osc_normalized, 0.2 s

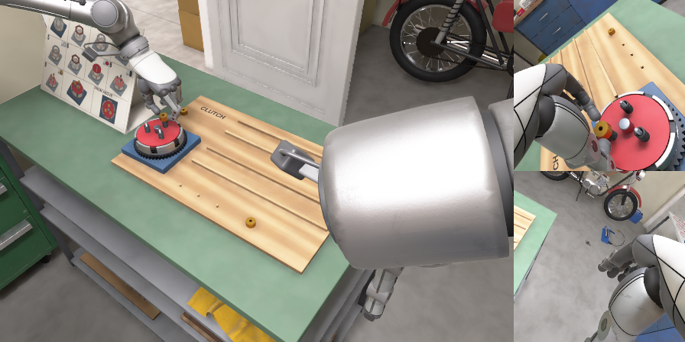R 535 -317 304, 0 0 -100, 100 0 0, 104, tips 9 -10 133, 25 112 135, 7 113 135, -11 113 131. L 600 332 88, 0 0 -100, -28 96 0, 14, tips 16 -29 122, 18 -72 123, 7 -47 75, -11 -45 65. Camera 283 -391 659, 45 55 -71, 76 -65 -2

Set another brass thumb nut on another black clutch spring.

[0.000, 0.000, 0.000, 0.000, 0.000, 0.000, -1.00, 0.000, 0.000, 0.000, 0.000, 0.000, 0.000, 0.000, 0.000, 0.000, 0.000, 0.000, 0.000, -0.001, -0.047, 0.103, 0.008, 0.012, 0.056, 0.69, 0.002, 0.010, 0.000, 0.002, -0.007, 0.000, 0.000, -0.004, 0.021, 0.000, 0.006, 0.018]
